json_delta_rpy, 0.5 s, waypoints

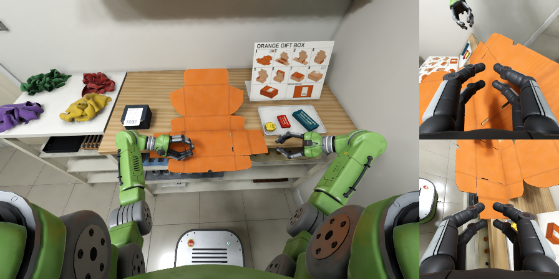R 466 -297 992, 38 67 -64, 87 -2 49, 13, tips 18 -15 147, 18 15 147, -18 15 147, -18 -15 147. L 478 85 942, 5 -94 -34, -59 25 -77, 13, tips 18 15 146, 18 -15 147, -18 -15 146, -18 14 147. Base. Head 0 56. Camera 105 -3 1573, 56 0 -83, 0 -100 0

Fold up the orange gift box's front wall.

{"right": {"position": {"x": 47.6, "y": 105.2, "z": -14.3}, "rotation": {"roll": -14.6, "pitch": -8.1, "yaw": 25.1}, "grip": 0.12, "thumb": {"thumb_x": 0.0, "thumb_y": -1.0, "thumb_z": 0.0}, "index": {"index_x": 0.0, "index_y": 1.0, "index_z": 0.0}, "middle": {"middle_x": 0.0, "middle_y": 1.0, "middle_z": 0.0}, "ring": {"ring_x": 0.0, "ring_y": -0.3, "ring_z": -0.1}}, "left": {"position": {"x": -82.4, "y": 51.5, "z": -17.6}, "rotation": {"roll": -8.3, "pitch": -24.4, "yaw": 9.8}, "thumb": {"thumb_x": 0.0, "thumb_y": -0.3, "thumb_z": 0.4}, "index": {"index_x": 0.0, "index_y": -0.3, "index_z": 0.1}, "middle": {"middle_x": 0.0, "middle_y": -0.3, "middle_z": 0.1}, "ring": {"ring_x": 0.0, "ring_y": -0.4, "ring_z": -0.4}}, "base": {"forward": -0.1, "left": 0.3, "turn_left": 0.0}}
